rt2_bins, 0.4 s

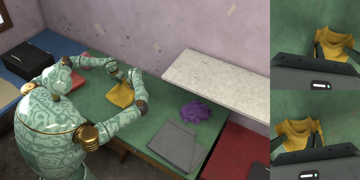R 672 -67 58, 22 18 -96, 15 -98 -15, 5. L 660 66 56, 26 -13 -96, 8 -99 15, 7. Base. Camera -245 -833 1296, 53 45 -72, 64 -77 0

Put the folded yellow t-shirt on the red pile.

0 130 125 118 135 138 130 240 130 128 116 128 139 130 238 128 128 128
